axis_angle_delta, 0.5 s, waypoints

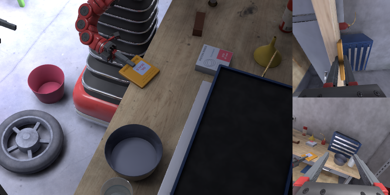R 644 -68 362, -2 100 -9, 95 5 32, 80. L 367 247 9, 31 95 0, 0 0 100, 14. Camera 1332 678 1383, -51 -20 -84, -37 93 1

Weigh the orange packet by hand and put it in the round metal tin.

right position: 0.0 0.0 0.0
left position: 0.6 1.8 5.4; rotation: 0.72 -0.56 0.42 0.4; gripper: 1.1
